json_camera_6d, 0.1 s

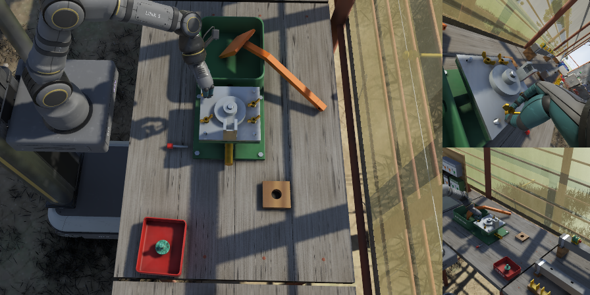R -43 -161 1255, 0 39 92, 34 87 -36, 4, tips 13 27 104, 13 50 106, 6 37 56. Base. Camera 1224, 0 -39 -92
{"arm": {"position": [-0.043, -0.161, 1.255], "rotation": [0.941, -0.312, 0.130, 0.338, 0.868, -0.363], "gripper": 0.004, "thumb": [0.013, 0.027, 0.104], "index": [0.013, 0.050, 0.106], "middle": [0.006, 0.037, 0.056]}, "base": [0.000, 0.000, 0.000]}

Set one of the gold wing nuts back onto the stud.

{"arm": {"position": [-0.043, -0.177, 1.265], "rotation": [0.941, -0.312, 0.131, 0.338, 0.868, -0.363], "gripper": 0.000, "thumb": [0.013, 0.037, 0.101], "index": [0.015, 0.039, 0.102], "middle": [0.006, 0.037, 0.054]}, "base": [0.000, 0.000, 0.000]}
